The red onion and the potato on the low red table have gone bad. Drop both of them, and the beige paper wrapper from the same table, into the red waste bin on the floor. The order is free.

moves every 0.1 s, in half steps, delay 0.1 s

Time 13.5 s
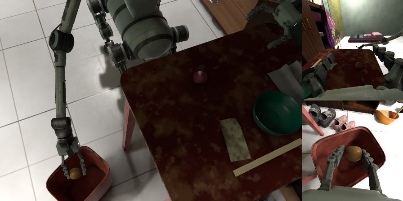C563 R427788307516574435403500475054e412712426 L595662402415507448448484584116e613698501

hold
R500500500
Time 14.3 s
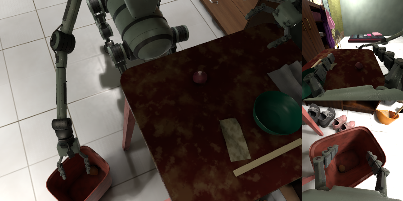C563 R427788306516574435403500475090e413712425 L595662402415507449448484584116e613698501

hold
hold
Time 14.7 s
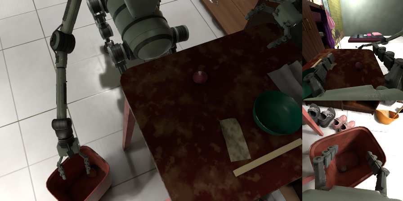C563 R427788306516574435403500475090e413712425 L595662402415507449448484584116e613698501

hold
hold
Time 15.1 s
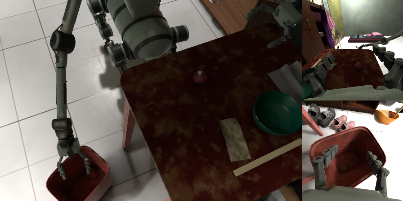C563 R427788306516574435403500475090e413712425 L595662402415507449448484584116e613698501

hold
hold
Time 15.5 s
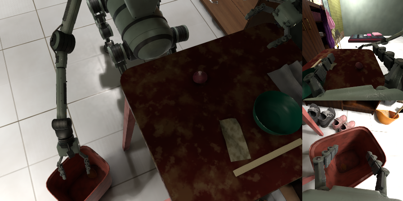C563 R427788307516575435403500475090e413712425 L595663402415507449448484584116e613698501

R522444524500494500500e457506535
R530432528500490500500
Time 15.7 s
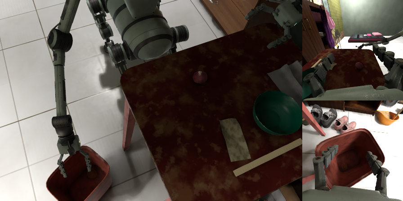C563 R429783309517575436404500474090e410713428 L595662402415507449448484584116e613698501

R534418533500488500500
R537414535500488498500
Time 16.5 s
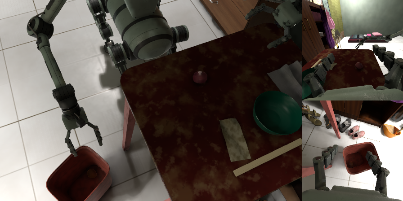C563 R446745324529575441411499455090e390705436 L595662402415507449448484584116e613698501

R547414538502482498500
R549416540502480500500
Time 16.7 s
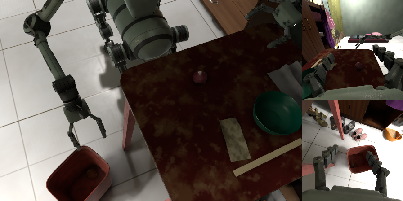C563 R451735329533576443414499449090e388702436 L595662402415507449448484584116e613698501

R549416540500480500500
R553418542500480500500
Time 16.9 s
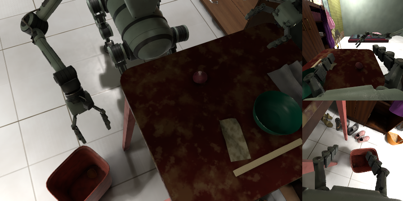C563 R456726333536576446418499443090e387699435 L595662402415507449448484584116e613698501

R557424544502482498500
R561428547502482498500
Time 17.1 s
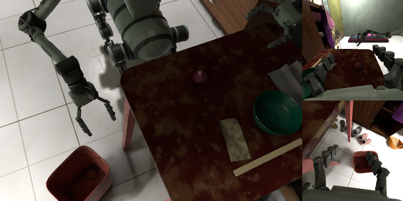C563 R462718338540576448422499438090e386696433 L595662402415507449448484584116e613698501

R566436551502480500500
R570444554502480500500
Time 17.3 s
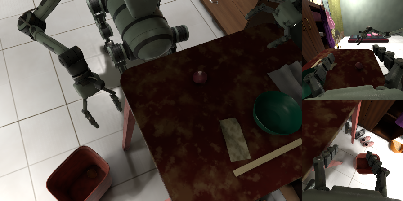C563 R468710343543576452426499433090e387695431 L595662402415507449448484584116e613698501

R574454556502480500500
R578464558500480500500
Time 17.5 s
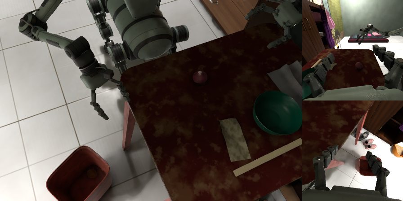C563 R476704350546577455431499427090e389694428 L595662402415507449448484584116e613698501

R582472558500482500500e544514471
R584480559502482500500
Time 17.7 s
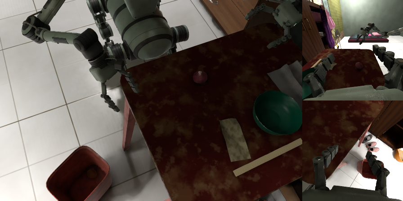C563 R485700356549577459437499423090e392694425 L595662402415507449448484584116e613698501

R586486559502482498500
R586490557502482498500
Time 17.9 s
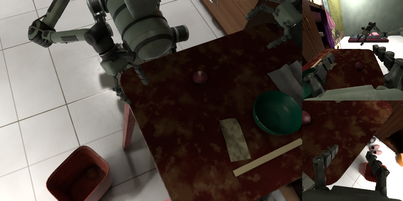C563 R495698363551577463442499419090e398696421 L595662402415507449448484584116e613698501

R588494557500484500500
R588496557500484500500
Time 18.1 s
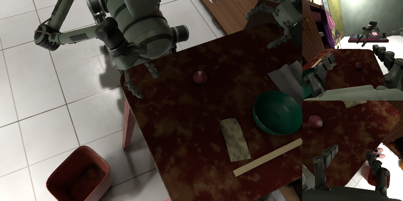C563 R504698369554577466447499415090e404697418 L595662402415507448448484584116e613698501

R588496557502484500500
R588498555502484500500e576514478
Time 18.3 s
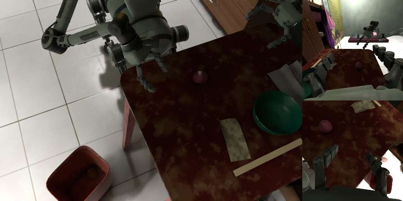C563 R514697375555577469453499412090e411698415 L595662402415507448448484584116e613698501

R586498555500486500500e578514482
R586498555500488498500
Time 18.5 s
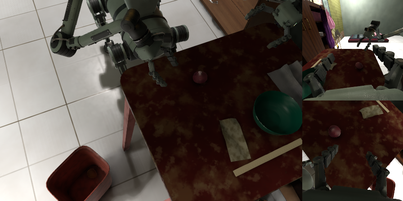C563 R524697381557578473458500409090e420700412 L595663402415507448448484584116e613698501

R579496548500490498500
R567496541502490500500
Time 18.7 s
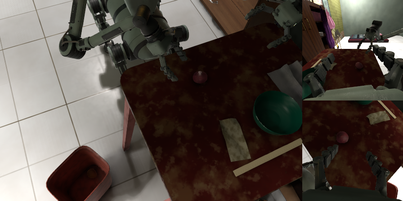C563 R533697387558578475461500408090e428701410 L595662402415507448448484584116e613698501

R552496534
R536498523500496498500
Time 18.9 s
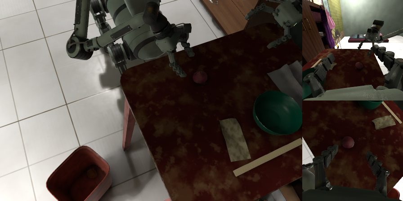C563 R540696392558578478464500407090e436700409 L595662402415507448448484584116e613698501

R519500511
hold
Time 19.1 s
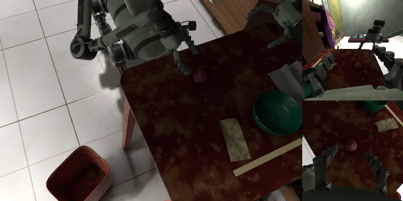C563 R544696394559578478465500406090e439700409 L595662402415507449448484584116e613698501

hold
hold
R508516499
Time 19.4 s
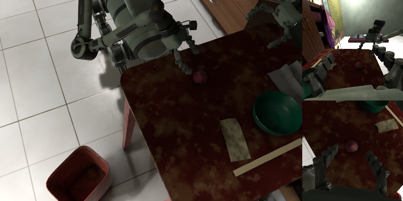C563 R544696394559578478466500406090e440700409 L595662402415507448448484584116e613698501

R518536497
R529554494
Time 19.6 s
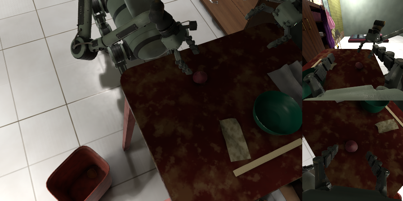C563 R545697394559577478466500406090e440701409 L595662402415507448448484584116e613698501

R535564491
R539562489
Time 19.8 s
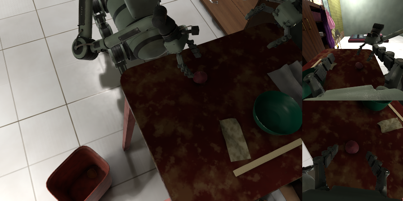C563 R548703393559578479466500406090e441703410 L595662402415507448448484584116e613698501

R537552487
R527536490
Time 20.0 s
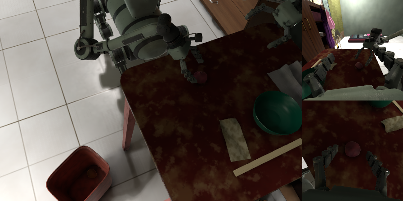C563 R552710392559578479466500406090e442706412 L595662402415507448448484584116e613698501

R518524495e513512509
Re510508507
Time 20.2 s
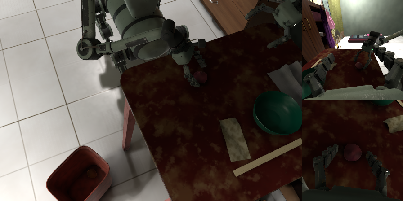C563 R555715391559578479466500406090e444707413 L595662402415507448448484584116e613698501

R502502498
hold
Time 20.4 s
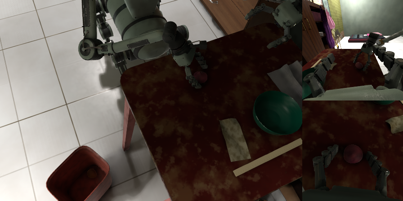C563 R556716391559578479466500406090e445708414 L595663402415507448448484584116e613698501

R500500498500500500460
R500502500500500500460
R500502500500500500460
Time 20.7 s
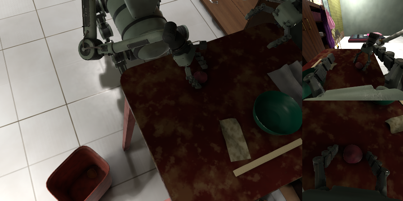C563 R556716390559578478466500406090e445708414 L595662402415507448448484584116e613698501

hold
hold
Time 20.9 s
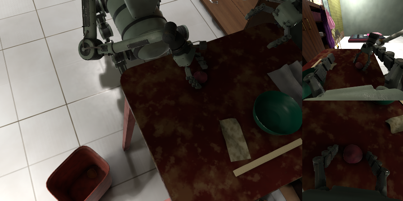C563 R556716390559577478466500406090e445708414 L595662402415507448448484584116e613698501

R500500500500500500460
R500500500500500500460
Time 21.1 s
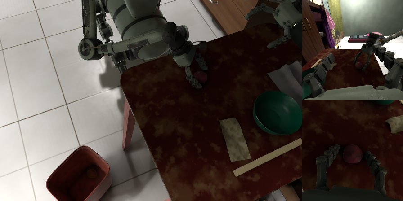C563 R556716390559577478466500406078e445708414 L595662402415507449448484584116e613698501

R500500500500500500460
R500500500500500500490
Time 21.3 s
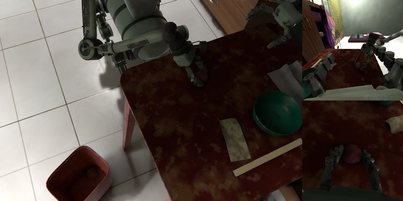C563 R556716390559577478466500406058e445708414 L595662402415507449448484584116e613698501

R500500500500500500490
R500500500500500500490
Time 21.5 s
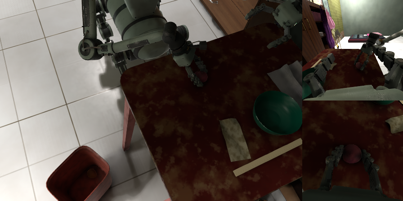C563 R556716390559577478466500406057e445708414 L595662402415507449448484584116e613698501

hold
hold
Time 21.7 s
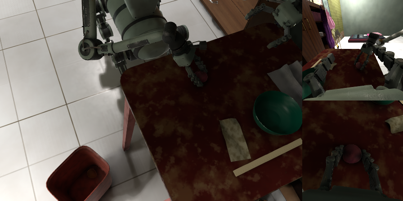C563 R556716390559577478466500406057e445708414 L595662402415507449448484584116e613698501

hold
hold
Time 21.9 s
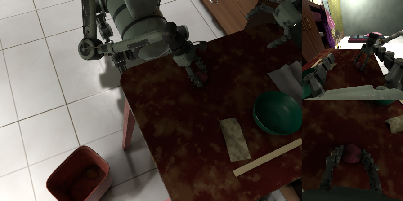C563 R556716390559577478466500406056e445708414 L595662402415507449448484584116e613698501

hold
R498478498
R492456495500504500500
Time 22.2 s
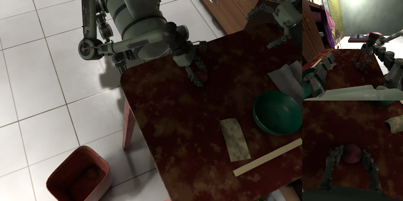C563 R556716390559578479466500406056e445708414 L595662402415507449448484584116e613698501

R481434489500506500500
R465426479500508500500
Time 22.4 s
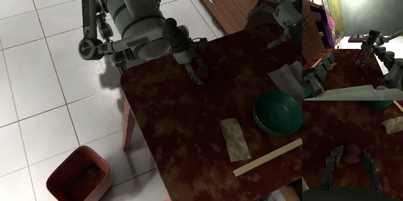C563 R556712390559577478464500407056e446706412 L595662402415507449448484584116e613698501

R444426468500510500500
R431436459500512500500
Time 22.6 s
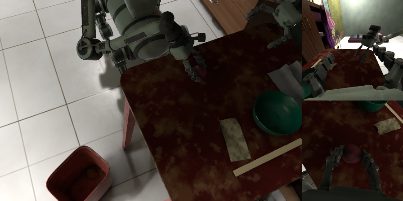C563 R550701387558577475461500408056e445702410 L595662402415507449448484584116e613698501

R419450452500512500500e453480490
R414464447498512500500
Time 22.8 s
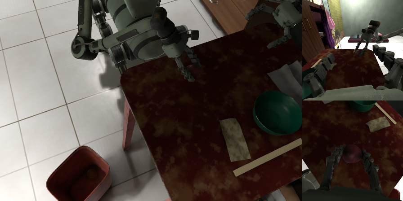C563 R542695382557577473457500410056e441699408 L595662402415507449448484584116e613698501

R410478443498514500500
R408488443500516500500
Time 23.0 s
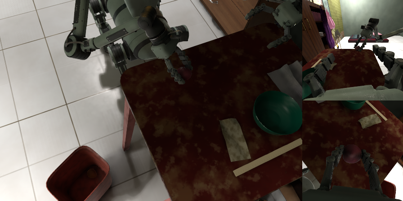C563 R532691376556577469452500412056e434698407 L595662402415507449448484584116e613698501

R408498441500516500500
R410506441500516502500
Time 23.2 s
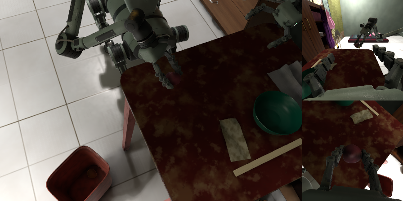C563 R522690369555577466447500415056e426696408 L595662402415507449448484584116e613698501

R410516441500516502500e436502523
R410522441498516500500e438506529
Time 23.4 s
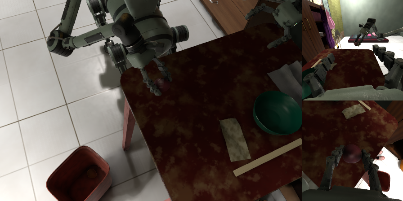C563 R512691363552577463442500418056e419695410 L595662402415507449448484584116e613698501

R412530441498516500500
R416534443498518500500
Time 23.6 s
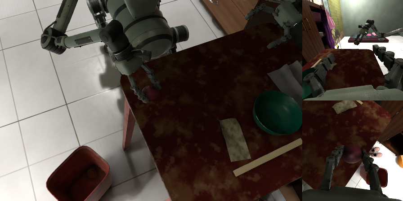C563 R502694356550577460437500422056e412696413 L595663402415507449448484584116e613698501

R418542444500518500500
R418548444500518500500
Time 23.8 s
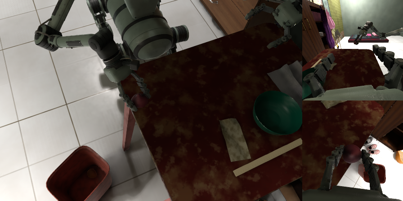C563 R493698350547576456432500426056e405696417 L595662402415507449448484584116e613698501

R422554446498518500500
R426558448498518500500
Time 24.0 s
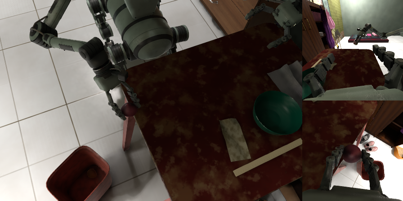C563 R484704344545576453428500431056e400696420 L595662402415507448448484584116e613698501

R428562450498518500500e478512528
R430566450500518502500
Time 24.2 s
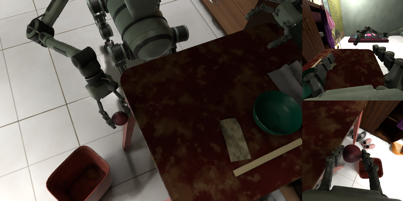C563 R476711338542576450423500436056e396697424 L595662402415507448448484584116e613698501

R433570453500516500500
R435574453498516500500
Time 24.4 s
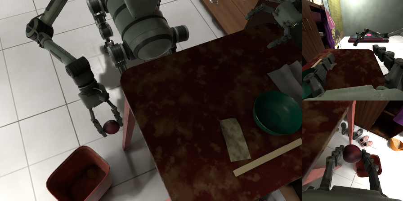C563 R468718332538576448419500441056e394698427 L595662402415507448448484584116e613698501

R439578455498518500500
R443580458498518500500
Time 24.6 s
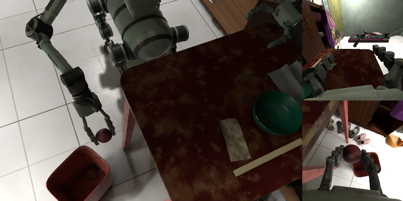C563 R461727327535575445416500446056e393700429 L595662402415507448448484584116e613698501

R447582460498516500500
R449586462500516500500
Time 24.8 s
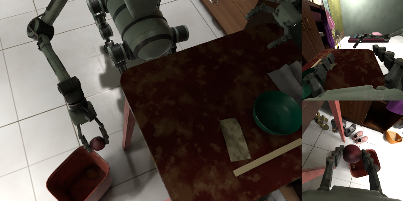C563 R454736322532575442413500452056e393702431 L595662402415507448448484584116e613698501

R451588464500516500500
R454590466498514500500
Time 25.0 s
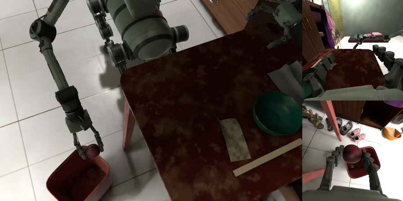C563 R449746318529575441410500457056e394704431 L595662402415507448448484584116e613698501

R454590466498514500500
R456592469500514500500
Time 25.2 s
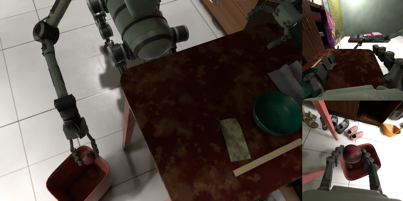C563 R443756314526575439408500461056e397706432 L595662402415507448448484584116e613698501

R458592469500514500500
R460592471498512500500
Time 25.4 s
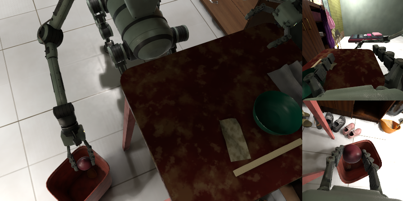C563 R438766311523575438406500466056e400709431 L595662402415507448448484584116e613698501

R464584475498510502500
R467574479500508502500
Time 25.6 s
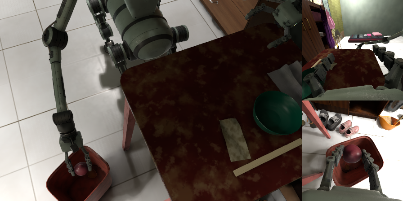C563 R433777308520575436405500470056e405710429 L595662402415507448448484584116e613698501

R477556484500506500500
R485540489500504500523
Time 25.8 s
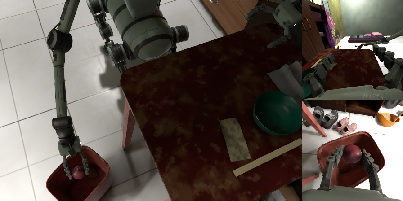C563 R429784306518575436404500473056e410711426 L595662402415507448448484584116e613698501

R492520493
R500508498500502500500
